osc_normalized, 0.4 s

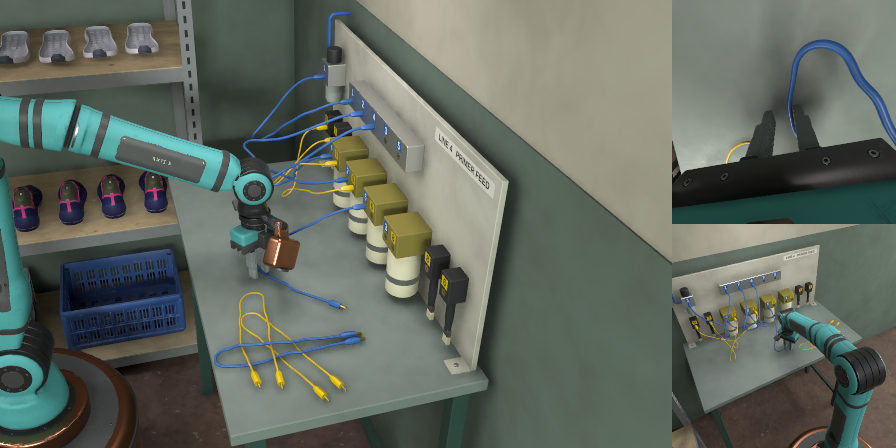R 608 -110 17, 2 -5 -100, 91 42 0, 24. Camera 278 -1407 983, 31 79 -53, 93 -35 2

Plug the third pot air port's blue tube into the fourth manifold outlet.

[-0.001, 0.003, 0.096, 0.002, 0.003, -0.003, 0.30]
